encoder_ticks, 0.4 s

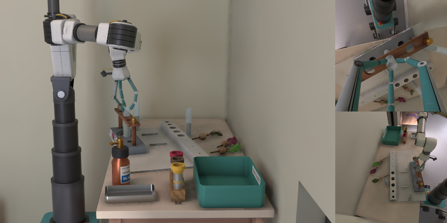R joints 92 46 -106 137 -107 71 -134, 299 -71 185, 11 15 -98, 65 73 19, 29, tips 0 -19 199, 18 11 199, -19 11 199. Torso joints 479. Base. Camera 442 -2296 705, 2 97 -24, 100 -2 0
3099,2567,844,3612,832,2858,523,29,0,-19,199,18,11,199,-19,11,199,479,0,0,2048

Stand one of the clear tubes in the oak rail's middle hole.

3071,2562,828,3602,790,2847,528,14,0,-12,197,8,5,196,-8,5,196,479,0,0,2048
